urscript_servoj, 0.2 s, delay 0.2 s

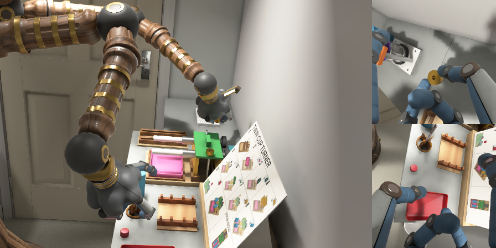R joints -14 103 110 115 -81 -99 -70, 593 -415 173, 29 50 -82, 86 -50 0, 45, tips 0 -32 179, 109 0 179, 0 32 179, 26 0 113. L joints 24 89 -110 73 -124 90 30, 880 295 110, 29 61 -74, 90 -44 -1, 24, tips 0 23 179, 110 0 179, 2 -21 183, 26 0 114. Torso joints 357. Base. Camera 645 -1269 826, 6 90 -43, 100 -3 9
servoj([-0.2415, 1.7973, 1.9267, 2.0048, -1.4093, -1.7309, -1.2146]) # right
rq_move(197) # right
set_thumb([0.000, -0.032, 0.179]) # right
set_index([0.109, 0.000, 0.179]) # right
set_middle([0.000, 0.032, 0.179]) # right
set_ring([0.026, 0.000, 0.113]) # right
servoj([0.4210, 1.5492, -1.9283, 1.2828, -2.1628, 1.5697, 0.5193]) # left
rq_move(224) # left
set_thumb([0.000, 0.023, 0.179]) # left
set_index([0.110, 0.000, 0.179]) # left
set_middle([0.002, -0.021, 0.183]) # left
set_ring([0.026, 0.000, 0.114]) # left
set_torso([0.357])
set_base([0.000, 0.000, 0.0000])

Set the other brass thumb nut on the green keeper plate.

rq_move(196) # right
servoj([0.3847, 1.6099, -1.9011, 1.4496, -2.1369, 1.6268, 0.5207]) # left
rq_move(244) # left
set_thumb([0.000, 0.019, 0.178]) # left
set_middle([0.002, -0.015, 0.180]) # left
set_ring([0.026, 0.000, 0.113]) # left
set_base([0.000, 0.000, 0.0003])
